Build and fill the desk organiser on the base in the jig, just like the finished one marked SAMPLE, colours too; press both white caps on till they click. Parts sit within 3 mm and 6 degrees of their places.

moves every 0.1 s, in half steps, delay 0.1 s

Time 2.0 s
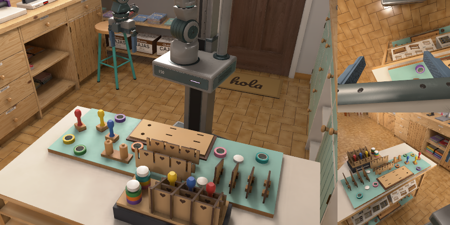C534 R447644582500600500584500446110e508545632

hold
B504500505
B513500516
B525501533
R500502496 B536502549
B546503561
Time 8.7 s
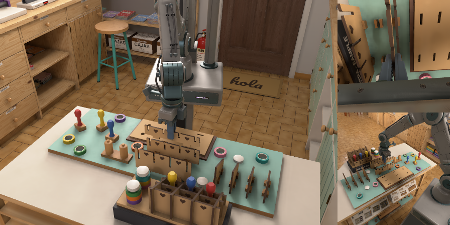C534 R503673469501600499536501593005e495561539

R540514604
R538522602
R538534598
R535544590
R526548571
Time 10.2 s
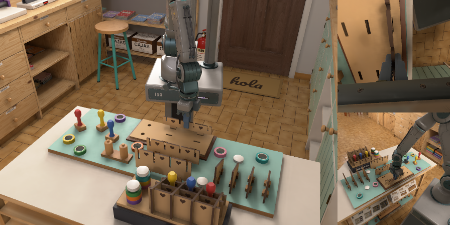C534 R516691502501600500536500593005e502556546

R500514500
R500514498
R500514500
hold
hold
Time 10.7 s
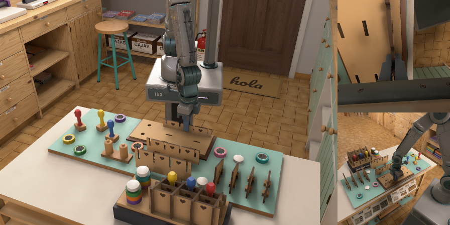C534 R516693502501600500536500593005e502558543

R500506498500500500514
hold
hold
hold
hold
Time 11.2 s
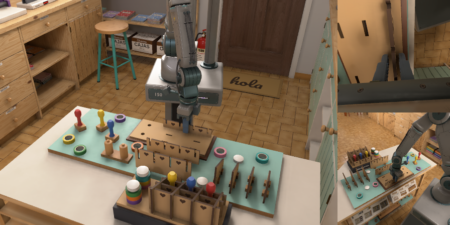C534 R516694502501600500536500593019e502558543

hold
R500476502
R498450500
R493432486
R488430469500500500506
R479442445
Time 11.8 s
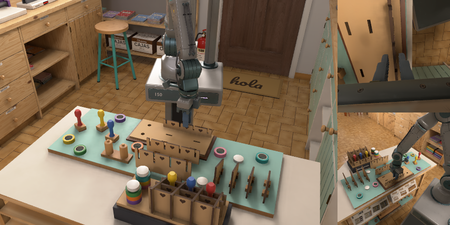C534 R515683500500600500536500593019e501553552

R472458430
R469476418
R467484414
R467490414
R467494416500502500500
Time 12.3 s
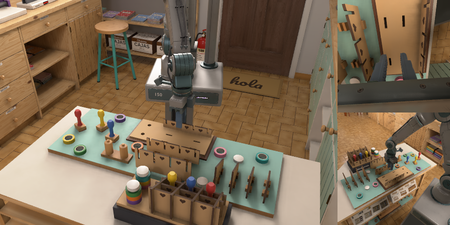C534 R507675480501600500535500593025e496558544

R472498430
R479498447
R488498471
R497500490
hold
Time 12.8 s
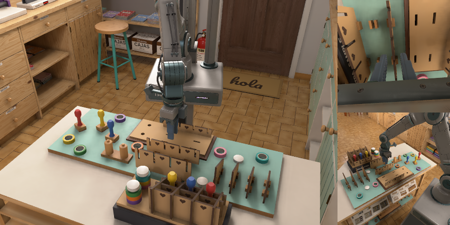C534 R502674466501600500536499593025e494563536

hold
R500532500
R500560500500498500500
R500568500
R500554500
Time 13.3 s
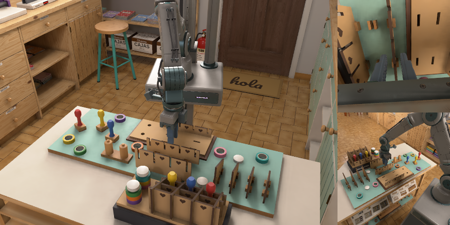C534 R502682466501600500535499594025e493567532

R500536500498500500500
R500520500498500500476
R500508500
hold
hold
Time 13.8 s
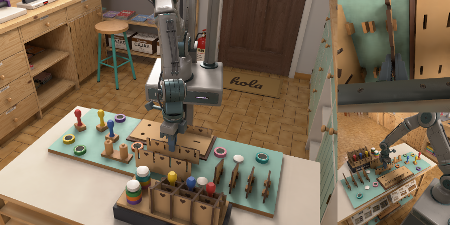C534 R502689466501600499536500593005e493569529

R500478500
R500450502
R502424508
R507418518
R519444547
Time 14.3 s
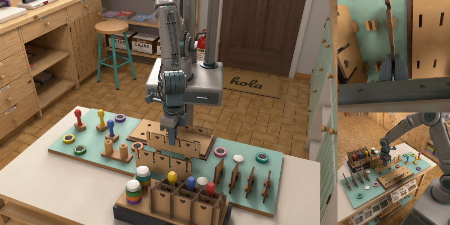C534 R502678467501600499535501594005e494562537

R529480578
R534510592
R533524588
R526532569
R519532547
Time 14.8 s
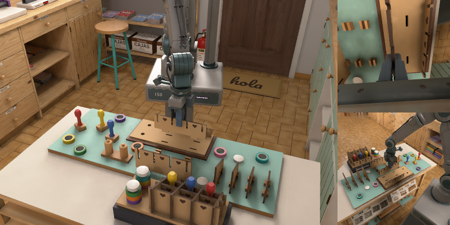C534 R510676487500600499536501593005e499555549

R509520523
hold
hold
R500500500
R500502500
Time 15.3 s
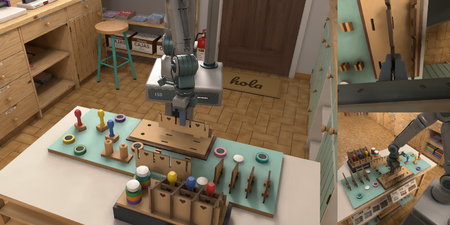C534 R512680491501600500536500593005e499555549

R500514500
R498526500
R500526500
R500518502
R500512502
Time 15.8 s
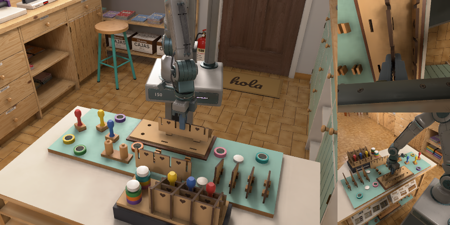C534 R512684491501600500536500593005e499557545

R500514500
R500514500
R500514500
R500508500
hold
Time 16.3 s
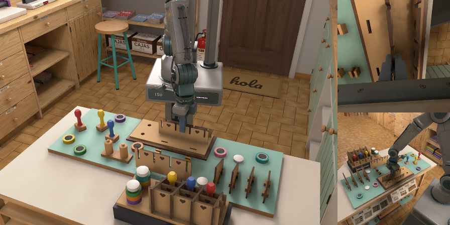C534 R512687491501600500535500593005e499558543

hold
R500506500502500498514
hold
R500506500500500500500
hold
hold
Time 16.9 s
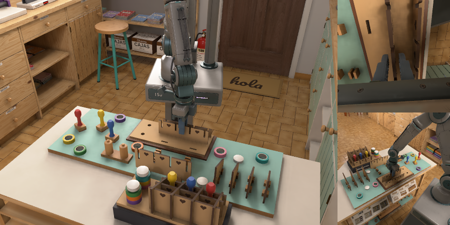C534 R512688492501600500535500594019e499558543

hold
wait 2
R500476500
R498450498
R493428486
R488424469500500500505
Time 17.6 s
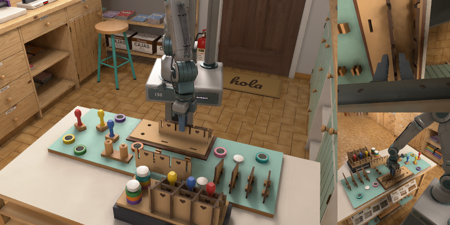C534 R512681491501600500535500594019e499555549

R479436445
R474454427
R467472414
R467482410
R467490410500502500500
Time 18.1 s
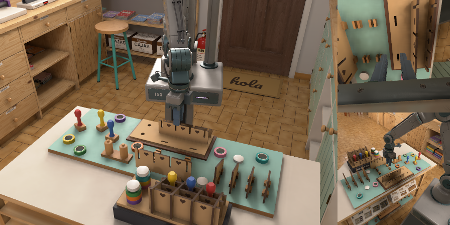C534 R505668474501600500535500594024e495558543

R465494410
R465500410
R467504414
R474508427
R481508445
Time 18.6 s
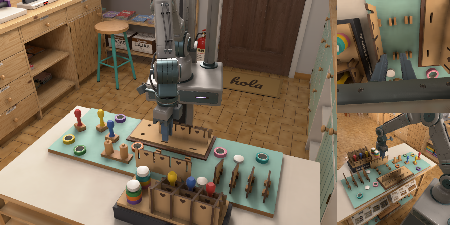C534 R496667450501600500536499593024e491570528

R488504471
R495502490
hold
hold
R500530498
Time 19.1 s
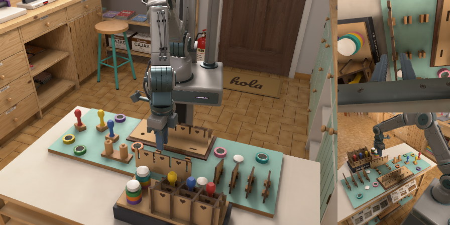C534 R494668445501600500536500593024e490573525

R500560498
R500568498500498500500
R500554500
R500534502
R500520500500500500477
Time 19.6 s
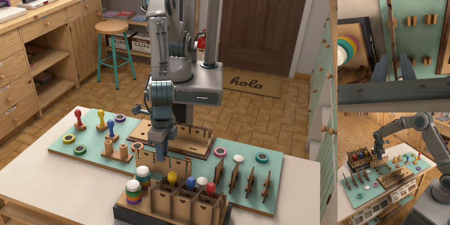C534 R494681445501600500535500594024e489578521

hold
R500504500
hold
hold
R500478500
R500452502
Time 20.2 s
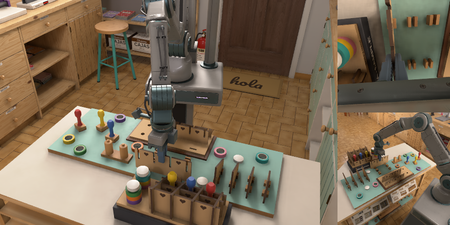C534 R494683445501600500535500594005e489578521

R502424508
R507418520
R519442547
R529476578
R536498594
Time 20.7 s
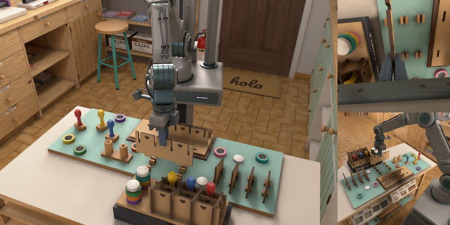C534 R497667452501600500535500594005e492566532

R536506596
R536516594
R533524588
R528528572
R519528551
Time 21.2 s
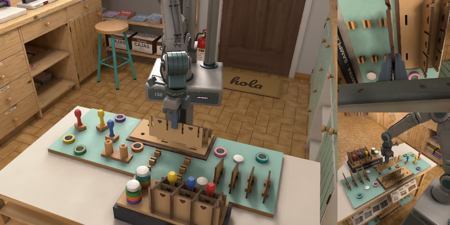C534 R506671476501600500535500594005e496557546

R510518525
R502506508
hold
hold
R500512500
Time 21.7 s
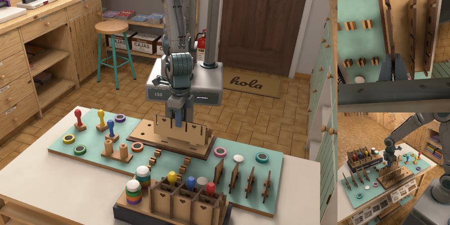C534 R508674481501600500535500594005e497556546

R500526500
R500526500
R500518500
R500512500
R500514498
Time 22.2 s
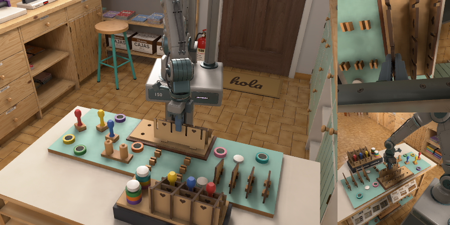C534 R508679481501600500536500593005e496558543

R500516500
R500514500
hold
hold
R500506500500500500513
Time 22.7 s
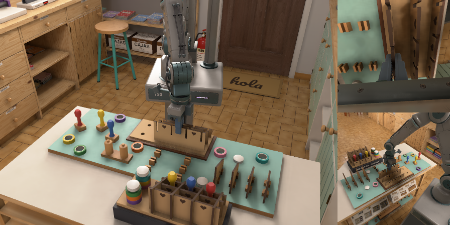C534 R508681481501600500535500593005e496559542

hold
hold
hold
hold
hold
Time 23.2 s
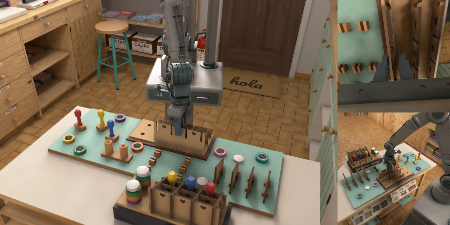C534 R508682481501600500536500593018e496559541

R500486500
R500472500500502500500
R500460500500516500500
R502458498500530500500
R513462489500538500500
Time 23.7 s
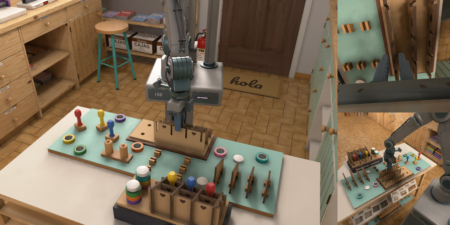C534 R508674480501600500546500589018e498557546

R525470478500540500506
R532482470500540500500
R534490468500538500500
R536494468500538500500
R538498468500538500500
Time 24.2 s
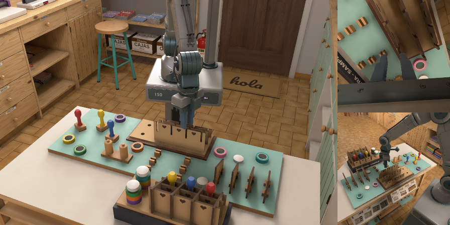C534 R516670473501600500574500567024e503558543

R538500466500538500500
R538502466500538500500
R538504468500538500500
R536506468498538500500
R536506468498538500500
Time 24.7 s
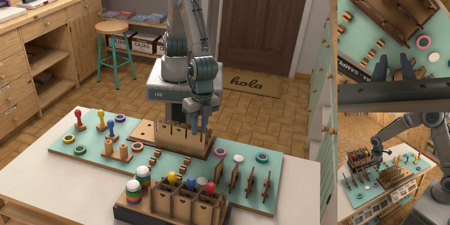C534 R526670464500600500593500537024e509562536

R536510468500540500500
R536512468500540498500
R534514468500538500500
R534516468498538500500
R536520468498538500500
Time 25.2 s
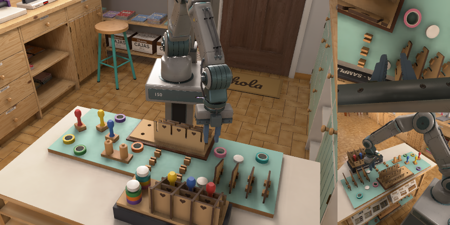C534 R535674456500600500600500502024e517569529

R532524470500538500500
R529526474500538500500
R523524481498538500500
R517520487498536500500
R508512494500522498500
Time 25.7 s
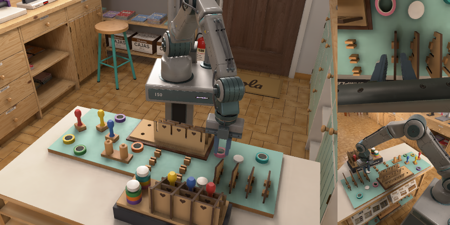C534 R542680450500600500595500468024e524576523

R502504498500508498500
hold
hold
R500524500
R498548502
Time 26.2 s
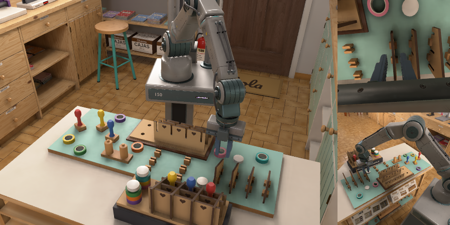C534 R543682449501600500593499464024e524577523

R498558502
R498550502
R500534500
R500520500500498500476
R500508500
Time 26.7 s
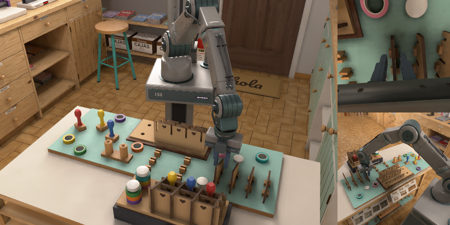C534 R542693450501600500594499465022e525582519

R500504500
hold
hold
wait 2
R500474500
R498446502
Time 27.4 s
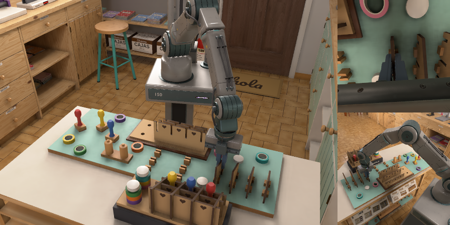C534 R542692450501600500594499465005e525581519

R491416511
R479406523
R464410538500502500500
R451422553
R442436564
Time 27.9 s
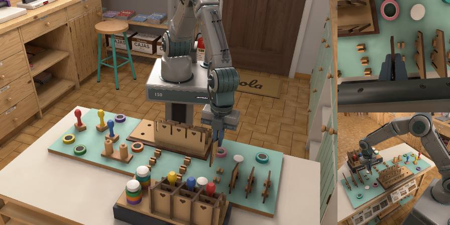C534 R536670457501600499593499464005e519566532

R436450570
R432464574
R430474576
R429482578
R429490580
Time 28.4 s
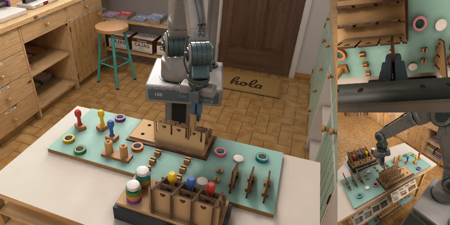C534 R518661477501600499593499464005e511554551

R429498580
R429504578
R429512578
R432520576
R446524563
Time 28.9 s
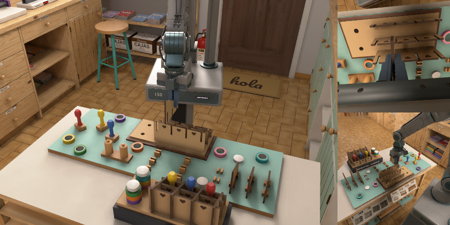C534 R499663498501600499594499465005e505548566

R459524545
R477514521
R492504506
R500500502
hold
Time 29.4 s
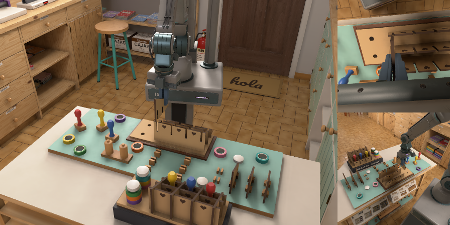C534 R494666504500600499593500464005e504547569

R500502500
R500512500
R502524502502500500500
R502540502
R500548500
R500542498
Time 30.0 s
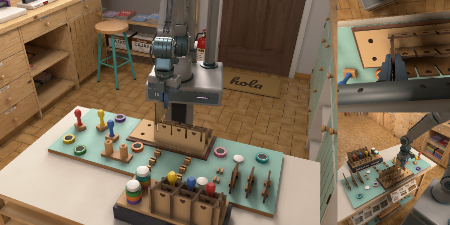C534 R494672504500600500593500464005e504549562

R500528500
R500514502
hold
hold
hold
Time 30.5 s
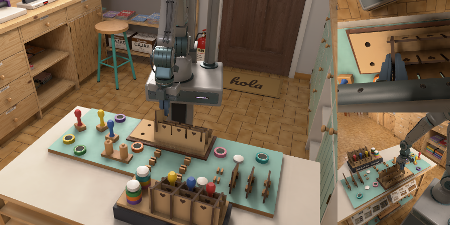C534 R494678504500600500593500464005e503550559

R498504498
R498510498
R500518498
R500524500498500500500
R500528500
